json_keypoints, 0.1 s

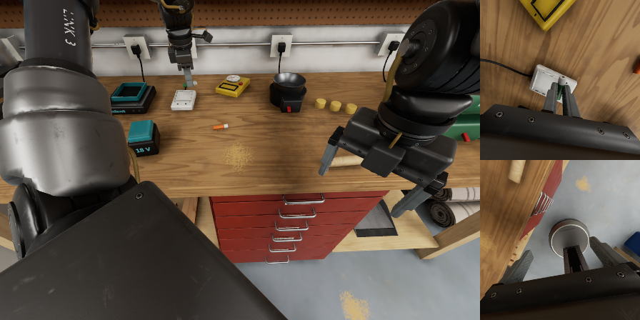R 384 40 148, 0 0 -100, 0 -100 0, 110. L 491 649 93, 8 10 -99, -56 -82 -12, 11. Camera 108 54 421, 50 46 -73, 68 -74 0
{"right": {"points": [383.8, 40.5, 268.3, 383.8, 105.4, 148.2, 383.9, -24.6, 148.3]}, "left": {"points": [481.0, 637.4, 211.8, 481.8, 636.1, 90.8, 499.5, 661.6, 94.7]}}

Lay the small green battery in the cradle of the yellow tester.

{"right": {"points": [384.3, 40.4, 268.2, 384.2, 105.4, 148.2, 384.3, -24.6, 148.2]}, "left": {"points": [532.4, 620.8, 210.1, 541.1, 630.1, 90.4, 555.9, 643.0, 94.1]}}
